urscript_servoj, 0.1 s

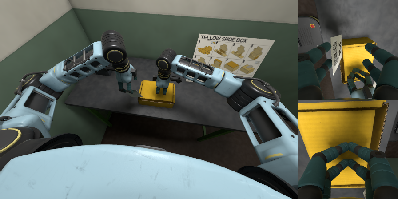R joints 73 15 -83 86 74 -92 -111, 467 -3 96, 0 0 -100, -100 0 0, 0, tips 18 -5 129, 19 5 130, -19 4 130, -19 -6 129. L joints 59 46 -54 126 69 -108 -114, 418 158 191, 18 0 -98, 98 -2 18, 60, tips 18 38 131, 19 -39 131, -19 -38 131, -19 38 131. Torso joints 683. Base. Camera 121 12 586, 49 8 -87, 16 -99 0
servoj([1.2805, 0.2586, -1.4424, 1.4929, 1.2841, -1.5980, -1.9335]) # right
rq_move(255) # right
set_thumb([0.018, -0.005, 0.129]) # right
set_index([0.019, 0.005, 0.130]) # right
set_middle([-0.019, 0.004, 0.130]) # right
set_ring([-0.019, -0.006, 0.129]) # right
servoj([1.0346, 0.8026, -0.9436, 2.1935, 1.2106, -1.8890, -1.9826]) # left
rq_move(117) # left
set_thumb([0.018, 0.038, 0.131]) # left
set_index([0.019, -0.039, 0.131]) # left
set_middle([-0.019, -0.038, 0.131]) # left
set_ring([-0.019, 0.038, 0.131]) # left
set_torso([0.683])
set_base([0.000, 0.000, 0.0000])

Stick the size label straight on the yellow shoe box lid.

servoj([1.3230, 0.2977, -1.3997, 1.5467, 1.3290, -1.6587, -1.9274]) # right
set_thumb([0.019, 0.012, 0.120]) # right
set_index([0.019, -0.022, 0.112]) # right
set_middle([-0.019, -0.022, 0.113]) # right
set_ring([-0.019, 0.020, 0.113]) # right
set_base([0.000, 0.000, 0.0004])
